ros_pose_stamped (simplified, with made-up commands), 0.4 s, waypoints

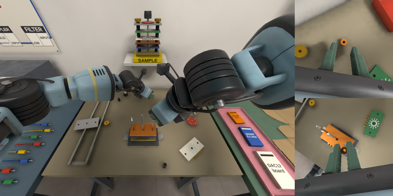R 435 -28 167, 35 35 -87, 71 -70 1, 12. L 687 -15 34, 46 -46 -76, -70 -71 1, 28. Base. Head 0 43. Camera 217 0 444, 73 0 -68, 0 -100 0
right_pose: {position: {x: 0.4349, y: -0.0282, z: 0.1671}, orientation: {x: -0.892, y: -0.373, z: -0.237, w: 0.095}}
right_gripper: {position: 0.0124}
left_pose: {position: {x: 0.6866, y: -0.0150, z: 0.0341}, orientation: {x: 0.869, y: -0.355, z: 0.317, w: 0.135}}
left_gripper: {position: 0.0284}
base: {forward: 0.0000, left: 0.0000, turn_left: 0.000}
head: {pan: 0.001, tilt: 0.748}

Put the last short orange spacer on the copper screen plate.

right_pose: {position: {x: 0.4401, y: -0.0226, z: 0.1657}, orientation: {x: -0.892, y: -0.373, z: -0.237, w: 0.095}}
right_gripper: {position: 0.0000}
left_pose: {position: {x: 0.6938, y: -0.0218, z: 0.0282}, orientation: {x: 0.869, y: -0.354, z: 0.317, w: 0.135}}
